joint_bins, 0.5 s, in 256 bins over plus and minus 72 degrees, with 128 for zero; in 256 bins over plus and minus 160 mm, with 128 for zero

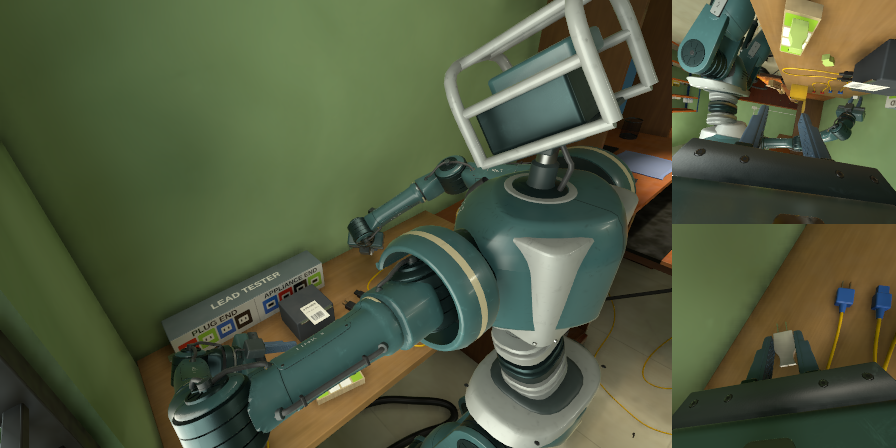R joints 80 1 -118 61 -122 80 -56, 581 -99 54, 41 -49 -77, -76 -65 1, 27. L joints 60 92 -93 94 -26 83 -126, 275 364 170, -16 -90 -41, 98 -19 3, 42. Torso joints 452. Base. Camera -216 539 814, 71 -45 -54, -58 -81 -9

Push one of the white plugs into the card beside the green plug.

131 137 152 142 156 131 131 0 128 128 128 128 128 128 128 97 128 128 128 128
